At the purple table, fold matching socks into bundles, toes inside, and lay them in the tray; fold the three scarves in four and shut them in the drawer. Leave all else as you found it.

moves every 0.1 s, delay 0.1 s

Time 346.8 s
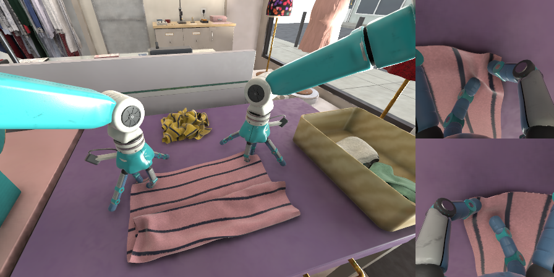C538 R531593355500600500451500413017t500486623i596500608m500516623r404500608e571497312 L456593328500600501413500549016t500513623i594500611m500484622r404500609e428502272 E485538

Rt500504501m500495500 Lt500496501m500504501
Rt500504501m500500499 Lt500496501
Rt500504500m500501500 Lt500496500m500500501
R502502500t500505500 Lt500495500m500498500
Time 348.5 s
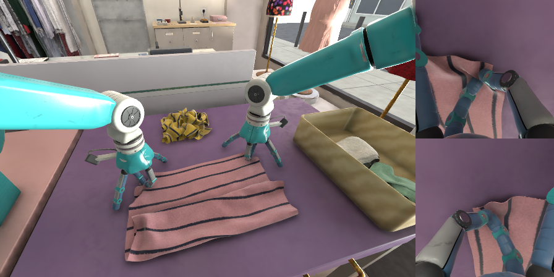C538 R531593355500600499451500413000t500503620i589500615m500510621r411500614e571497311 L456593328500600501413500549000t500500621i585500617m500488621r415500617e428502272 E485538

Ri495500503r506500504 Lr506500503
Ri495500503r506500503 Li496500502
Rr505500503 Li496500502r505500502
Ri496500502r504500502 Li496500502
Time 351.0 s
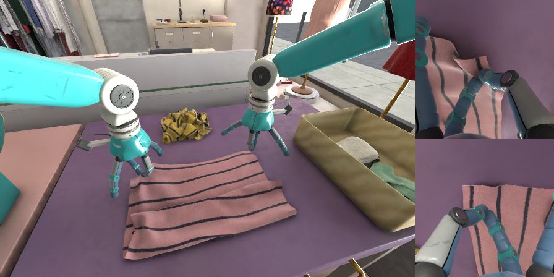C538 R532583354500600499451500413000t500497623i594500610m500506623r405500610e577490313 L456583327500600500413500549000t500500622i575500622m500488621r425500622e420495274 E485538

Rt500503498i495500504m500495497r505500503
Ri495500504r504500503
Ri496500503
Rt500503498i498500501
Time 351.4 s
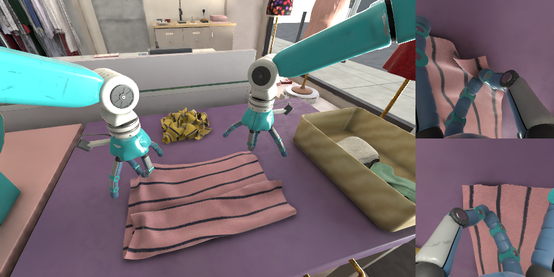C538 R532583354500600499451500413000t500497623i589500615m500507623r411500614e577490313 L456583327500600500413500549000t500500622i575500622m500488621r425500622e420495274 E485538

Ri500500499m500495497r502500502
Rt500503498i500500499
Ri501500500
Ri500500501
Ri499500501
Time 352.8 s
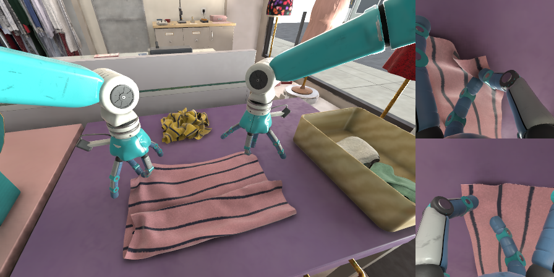C538 R530585354500600499451500413031t500477624i593500611m500522624r407500611e575492313 L456583327500600500413500549000t500500622i575500622m500488621r425500622e420495274 E485538

R497505499
R496505498
R496505498
R497505499t500501500m500499500
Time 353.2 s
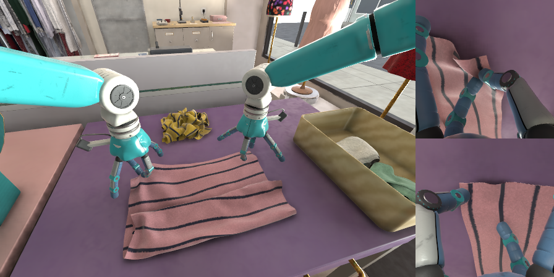C538 R529588354500600499451500413048t500469623i596500608m500530623r404500609e572494312 L456583327500600500413500549000t500500622i575500622m500488621r425500622e420495274 E485538

R498503499
R499501499
hold
hold
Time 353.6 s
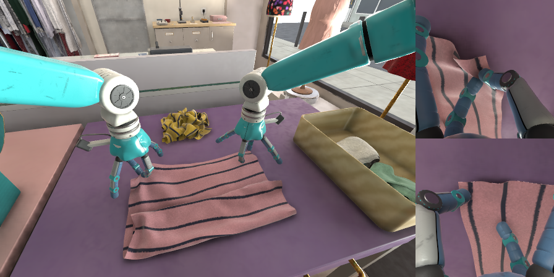C538 R528590354500600499451500413046t500470623i596500608m500530623r404500609e570496312 L456583327500600500413500549000t500500622i575500622m500488621r425500622e420495274 E485538

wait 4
R500500499
R500503499
R500504499
R500504499
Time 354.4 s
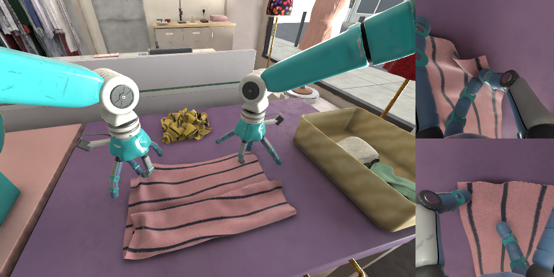C538 R527591354500600499451500413046t500470623i596500608m500529623r404500609e570497311 L456583327500600500413500549000t500500622i575500622m500488621r425500622e420495274 E485538

R500504499
R501503500
hold
R500502499
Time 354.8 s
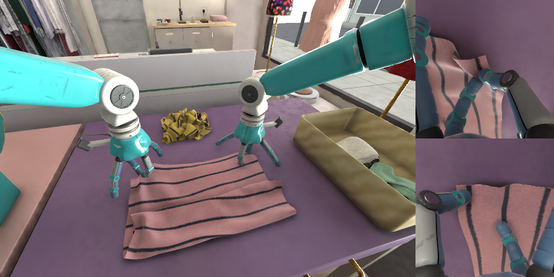C538 R528593354500600500451500413045t500471623i596500608m500530623r404500609e569498311 L456583327500600500413500549000t500500622i575500622m500488621r425500622e420495274 E485538

Rt500499501
hold
Rt500498501
hold
R500502499500500501500t500500501m500499500
Rt500509500m500490500
Rt500511500m500488500
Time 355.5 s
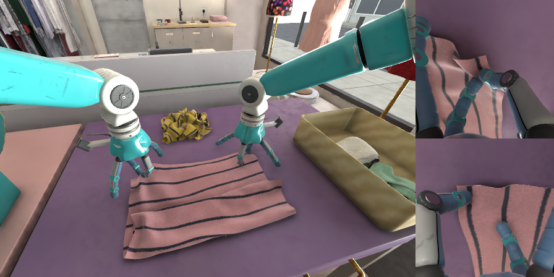C538 R527593354500600500451500413044t500472623i596500608m500529623r404500609e569498311 L456583327500600500413500549000t500500622i575500622m500488621r425500622e420495274 E485538

Rt500511500m500488500
R501502498t500508500m500490500
Rt500509496i497500502m500485493r502500502
Rt500518490i495500504m500473484r505500504
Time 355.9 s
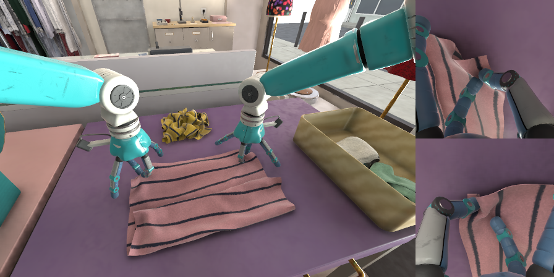C538 R527593354500600500451500413019t500485623i596500608m500517623r404500609e569498311 L456583327500600500413500549000t500500622i575500622m500488621r425500622e420495274 E485538

Rt500520487i495500504m500470479
Rt500514491i495500504m500480486r505500504
Rt500511493i495500504m500484489r505500504
Rt500511494i495500504m500485490r505500504
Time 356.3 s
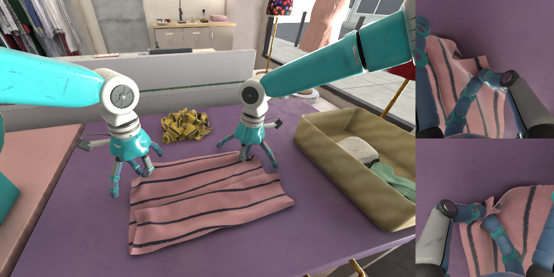C538 R527594354500600500451500413000t500493618i591500613m500505617r409500613e569499311 L456583327500600500413500549000t500500622i575500622m500488621r425500622e420495274 E485538

Rt500510494i494500504m500486491r506500504
Rt500509495i494500504m500487493r506500504
Rt500508496i494500503m500489494
Rt500506497i494500503m500492496r504500503
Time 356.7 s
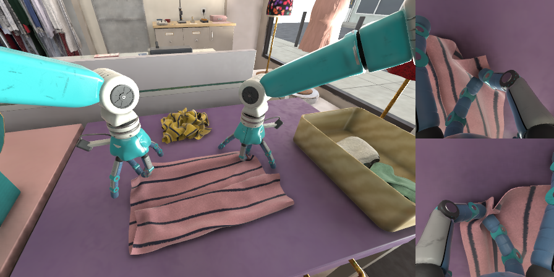C538 R527594354500600500451500413000t500493619i584500617m500505618r416500618e569498311 L456583327500600500413500549000t500500622i575500622m500488621r425500622e420495274 E485538

R501499499t500504499i494500503m500494498
Rt500503499i494500503m500496499r501500500
Rt500501500m500498500r498500498
Rt500500501i498500501m500500501r497500498
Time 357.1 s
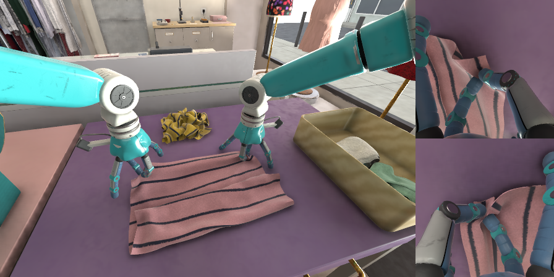C538 R527593354500600500451500413000t500493620i577500621m500506619r419500620e569498311 L456583327500600500413500549000t500500622i575500622m500488621r425500622e420495274 E485538

Rt500499501i502500499m500502501r494500496
Rt500502499i506500497m500497499r492500495
Rt500509495i507500497m500486492r493500495
Rt500516489i503500498m500476482r495500497
Rt500518487i498500501m500475479r499500499
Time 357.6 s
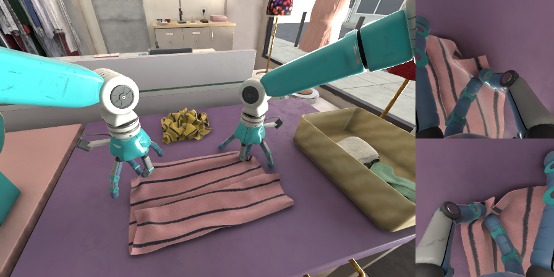C538 R527593354500600500451500413000t500493620i581500619m500506620r415500617e569498311 L456583327500600500413500549000t500500622i575500622m500488621r425500622e420495274 E485538

hold
Ri496500502r501500501
Ri496500502m500475480r504500502
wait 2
R501495498r504500502
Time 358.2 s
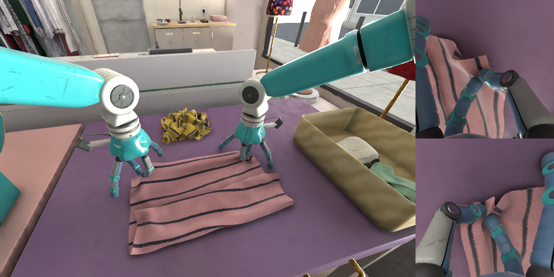C538 R527593354500600500451500413000t500494620i577500621m500506620r417500618e569498311 L456583327500600500413500549000t500500622i575500622m500488621r425500622e420495274 E485538

R502489498r505500503
R502486498i499500500
R502486498
R502487498
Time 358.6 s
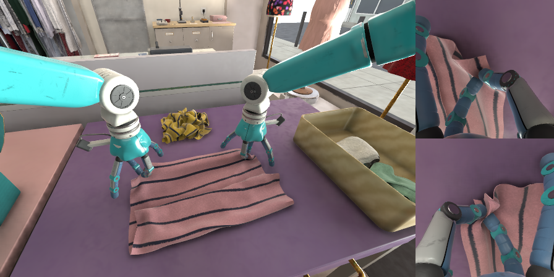C538 R528590353500600500451500413000t500494620i576500622m500506620r421500621e572496312 L456583327500600500413500549000t500500622i575500622m500488621r425500622e420495274 E485538

R502487498
R503486498
R502487498r500500499
R501492499
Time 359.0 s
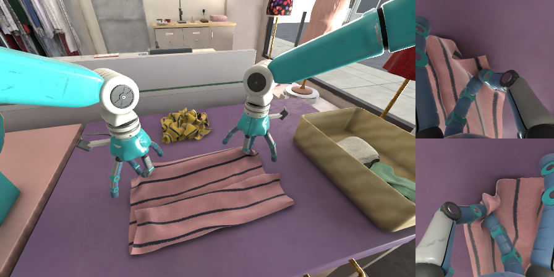C538 R529585353500600500451500413000t500494620i575500622m500506620r423500622e576492313 L456583327500600500413500549000t500500622i575500622m500488621r425500622e420495274 E485538

hold
Rr501500501
hold
hold
hold
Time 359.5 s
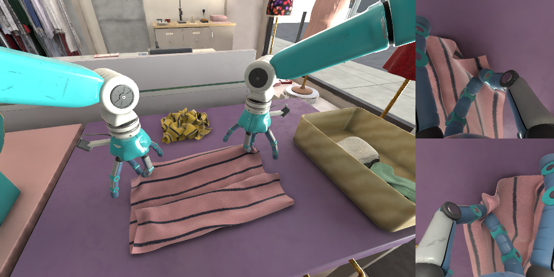C538 R529583353500600500451500413000t500494620i575500622m500506620r424500622e576491313 L456583327500600500413500549000t500500622i575500622m500488621r425500622e420495274 E485538

hold
Rr500500499
hold
hold
hold
hold
Rr500500501
hold
hold
Rr501500500
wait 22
R500485497e504486504 L500485500
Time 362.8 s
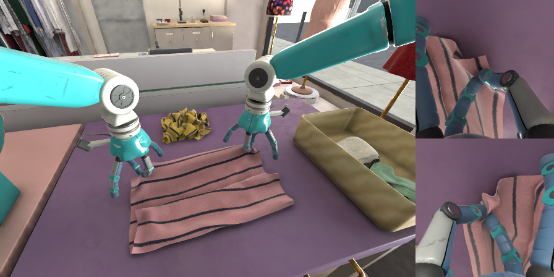C538 R529583353500600500451500413000t500494620i575500622m500506620r425500622e576491313 L456583327500600500413500549000t500500622i575500622m500488621r425500622e420495274 E485538

R500471495e510477506 L500471502
R501465495 L500466502
R501467494 L500467501
R500464495 L500464501
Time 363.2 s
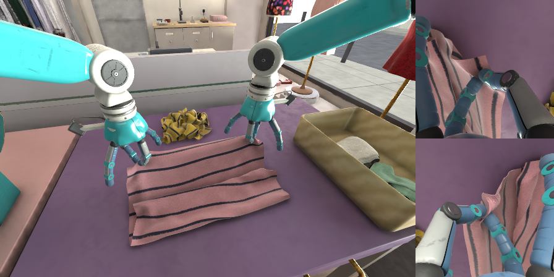C538 R529572351500600500451500413000t500494620i575500622m500506620r425500622e580483315 L456572328500600500413500549000t500500622i575500622m500488621r425500622e416489275 E485538

R500462496500500499500 L500462501
R500459498 L500459500
R500457498 L500457499e490473502
R500456499 L501456499
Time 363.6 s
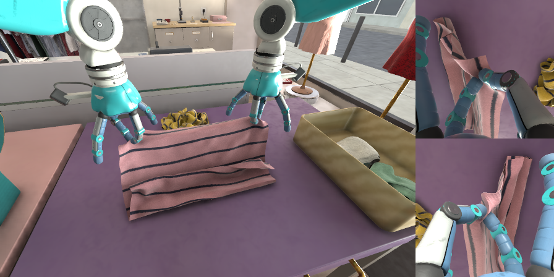C538 R529555350500600500451500413000t500494620i575500622m500506620r425500622e585473316 L456555329500600500413500549000t500500622i575500622m500488621r425500622e411480276 E485538

R500456499 L501457499
R500456499 L500456499
R500458500e504475498 L500457500
R499460504 L500460503
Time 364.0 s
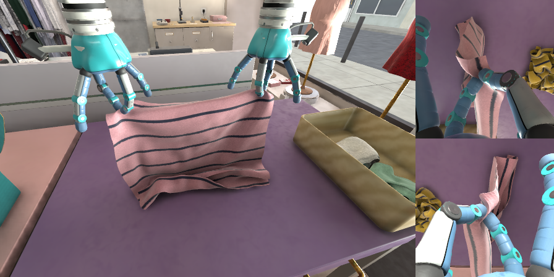C538 R529536350500600500451500413000t500494620i575500622m500506620r425500622e589463315 L456536329500600501413500549000t500500622i575500622m500488621r425500622e407469277 E485538

R498461507e498489500 L498461506e502478501
R498463508e496486500 L498462508
R498463508e493480500 L498463509
R497462508500499500500 L498463508
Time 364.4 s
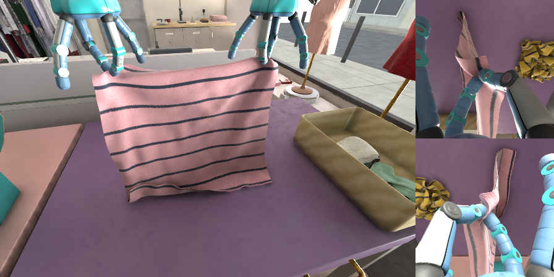C538 R528520353500600500451500413000t500494620i575500622m500506620r425500622e588455315 L455520333500600500413500549000t500500622i575500622m500488621r425500622e408459277 E485538

R497463508 L497462507
R498463508 L498463508
R498465508 L498466508
R498478504 L499478504
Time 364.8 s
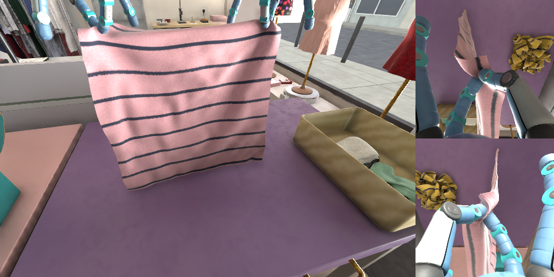C538 R527504357500600500451500413000t500494620i575500622m500506620r425500622e586448314 L454504337500600500413500549000t500500622i575500622m500488621r425500622e411452277 E485538

hold
R500498499 L500498499
hold
hold
